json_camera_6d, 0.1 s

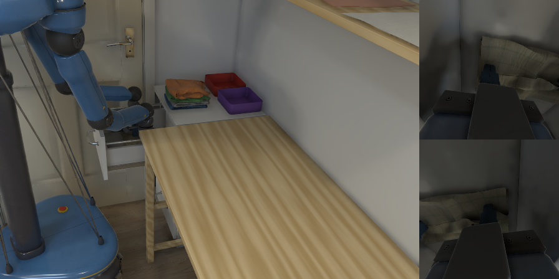R -304 61 1937, -7 85 52, 35 51 -78, 0. L -379 -30 2072, -7 85 53, 35 52 -78, 1. Base. Camera 1665, 7 -85 -52
{"right": {"position": [-0.304, 0.061, 1.937], "rotation": [0.935, -0.123, 0.333, 0.347, 0.514, -0.784], "gripper": 0.000}, "left": {"position": [-0.379, -0.030, 2.072], "rotation": [0.934, -0.130, 0.334, 0.351, 0.517, -0.781], "gripper": 0.001}, "base": [0.000, 0.000, 0.000]}

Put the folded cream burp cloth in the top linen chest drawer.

{"right": {"position": [-0.305, 0.059, 1.935], "rotation": [0.935, -0.123, 0.334, 0.348, 0.513, -0.785], "gripper": 0.000}, "left": {"position": [-0.380, -0.032, 2.070], "rotation": [0.933, -0.129, 0.335, 0.352, 0.515, -0.782], "gripper": 0.005}, "base": [0.000, 0.000, 0.000]}
